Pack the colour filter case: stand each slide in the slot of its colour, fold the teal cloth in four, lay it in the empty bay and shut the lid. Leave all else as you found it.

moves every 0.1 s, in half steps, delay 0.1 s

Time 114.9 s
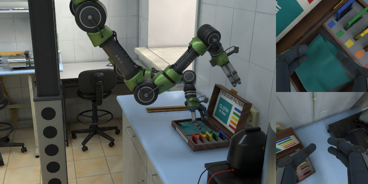C519 R603599577553580473487476404025t500478645i512520647m488520647e507608572 L583671628546589497452521415062t500540645i512462647m488462646e482607665

L497534498
L496522499
L496510499
L492504501
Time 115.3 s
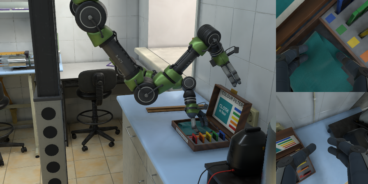C519 R604599577553580473487476404025t500478645i512520647m488520647e507608572 L583678627546589496452521415061t500540645i512462647m488462646e483606664

L484504501
L476504500
L468504500
L462504498
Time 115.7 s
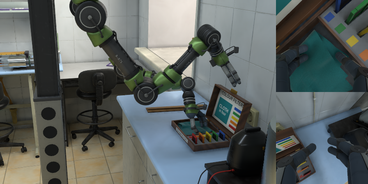C519 R604599577553580473487476404025t500478645i512520647m488520647e507608572 L582679627546589496452521415060t500539645i512462647m488462646e482607664

L460504498t500503501
L462502498
L470502501t500504501
L477502501
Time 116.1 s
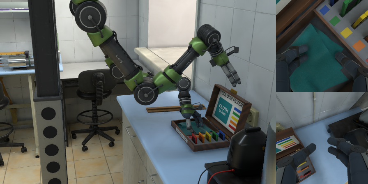C519 R603599577553580473487476404025t500478645i512520647m488520647e507608572 L576678626546588496452521415060t500538645i512462647m488462646e476611665

L486494502t500504500
L492484501
L497460505500500500500
L500442507t500499500
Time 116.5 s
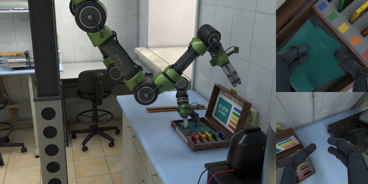C519 R604599577553580473487476404025t500478645i512520647m488520647e508608572 L574678626546589496452521415063t500542646i512462647m488462646e473613665

L497452508
L497474505t500498500
hold
L499498502
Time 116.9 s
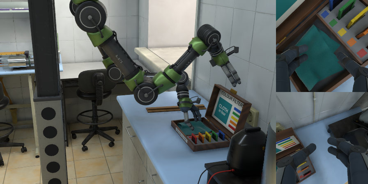C519 R603599577553580473487476404025t500478645i512520647m488520647e507608572 L574670627546589496452521415062t500541646i512462647m488462646e472613666

hold
hold
hold
L500498503499488509500t500497500i500502500m500502500
